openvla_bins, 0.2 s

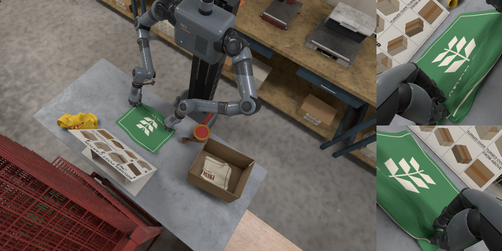R -325 -136 1449, -5 42 90, -38 83 -41, 0, tips 15 37 124, 24 49 124, 6 49 125, -13 48 121. L -118 4 1401, -6 41 91, 85 -46 26, 0, tips 17 -39 124, 24 -54 125, 6 -52 126, -13 -48 121. Base. Camera 1299, 7 -42 -91

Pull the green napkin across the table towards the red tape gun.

129 127 128 128 128 128 0 126 106 136 130 148 135 128 145 132 126 141 130 129 127 129 128 128 128 0 126 151 136 130 108 134 128 112 132 126 115 130 128 128 128
